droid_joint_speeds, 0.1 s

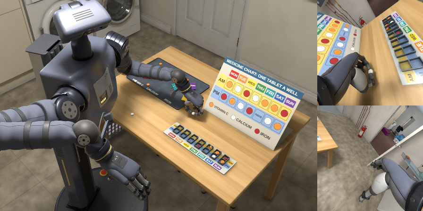R joints 35 122 -20 131 104 -53 31, 383 -379 390, 0 0 -100, 100 0 0, 96, tips 15 -12 123, 21 106 124, 4 106 125, -13 107 122, -28 104 102. L joints -17 37 8 120 36 -65 4, 415 344 38, -1 0 -100, -99 14 1, 4, tips 18 -32 107, 18 -59 108, 7 -44 66, -10 -41 59, -21 -41 53. Torso joints 683. Base. Camera 661 -912 1236, -24 70 -67, 95 33 0

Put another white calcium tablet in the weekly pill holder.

[0.01, 0.00, -0.01, 0.00, 0.00, 0.00, -0.01, 0.00, 0.000, 0.000, 0.000, 0.000, 0.000, 0.000, 0.000, 0.000, 0.000, 0.000, 0.000, 0.000, 0.000, 0.000, 0.000, 0.78, -0.49, -0.75, -0.17, -0.86, -0.41, 0.50, 1.00, 0.000, 0.000, 0.000, 0.000, 0.000, 0.000, 0.000, 0.000, 0.000, 0.000, 0.000, 0.000, 0.000, 0.000, 0.000, 0.000, 0.000, 0.000, 0.00]
